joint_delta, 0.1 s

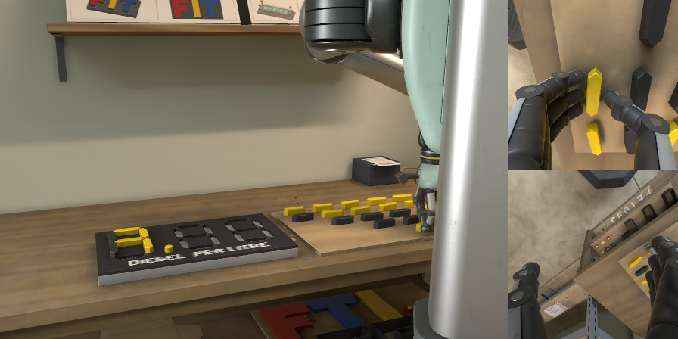R joints 128 36 -113 132 -70 23 94, 397 -145 276, 0 0 -100, 0 100 0, 126, tips 0 -75 145, 23 74 147, 0 74 147, -23 74 147. L joints 87 17 -112 90 -67 -3 13, 508 70 30, -1 1 -100, 87 49 -1, 21, tips 0 21 145, 23 -18 147, 0 -18 146, -23 -19 146. Torso joints 788. Base. Camera -683 144 425, 93 28 -23, 29 -96 -1

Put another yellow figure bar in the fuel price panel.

L500500500501500499501492t500498500i500501500m500501500r500501500 B500500500
